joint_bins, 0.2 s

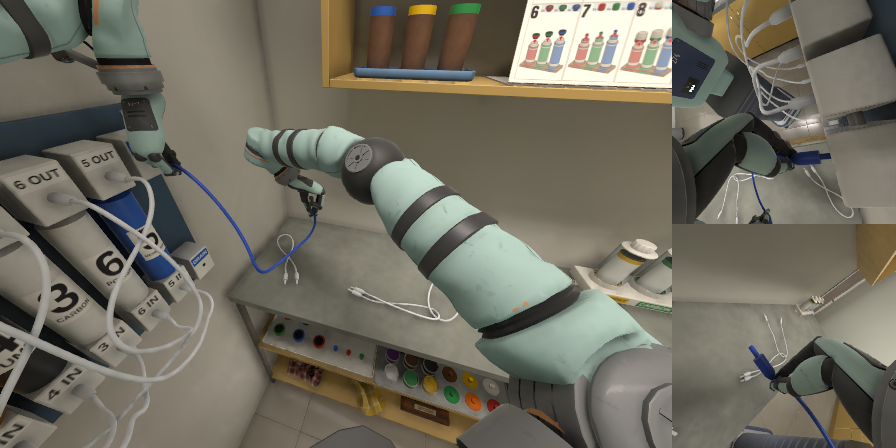R joints 109 21 -120 38 -117 138 -97, 565 -187 1166, -4 2 -100, -37 -93 0, 0, tips 13 35 105, 14 45 106, 6 38 52. L joints 125 34 -96 53 -96 126 -9, 533 69 1353, 59 -8 -81, 80 -11 59, 0, tips 7 -34 104, 17 -43 106, 4 -42 106. Torso joints 364. Base. Head -24 36. Camera 87 -38 1509, 72 -33 -61, -41 -91 1

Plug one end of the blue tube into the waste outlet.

128 128 128 128 128 128 128 0 128 128 128 128 128 128 128 128 128 128 128 128 128 128 128 127 0 128 128 128 128 128 128 128 128 128 128 128 128 128 128 128
